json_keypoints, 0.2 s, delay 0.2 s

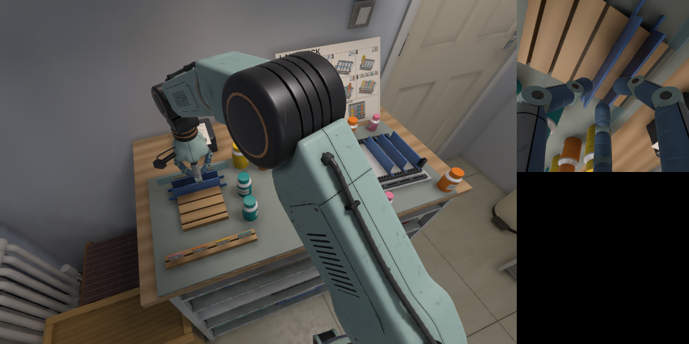R 548 198 958, -1 -1 -100, 100 0 -1, 27, tips 0 -21 147, 19 11 146, -19 10 146. Base. Head -19 50. Camera 46 185 1518, 61 -21 -76, -32 -95 0
{"arm": {"points": [548.2, 199.1, 1077.7, 524.1, 198.0, 957.9, 570.9, 198.0, 957.6], "thumb": [0.0, -21.3, 146.6], "index": [18.6, 10.8, 146.5], "middle": [-18.7, 10.3, 146.3]}, "base": [0.0, 0.0, 0.000], "head": [-0.330, 0.866]}

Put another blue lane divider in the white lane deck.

{"arm": {"points": [550.0, 213.7, 1061.6, 526.7, 213.5, 941.7, 573.1, 213.6, 941.6], "thumb": [0.0, -21.4, 146.6], "index": [18.6, 10.9, 146.4], "middle": [-18.8, 10.3, 146.2]}, "base": [0.0, -0.1, 0.000]}
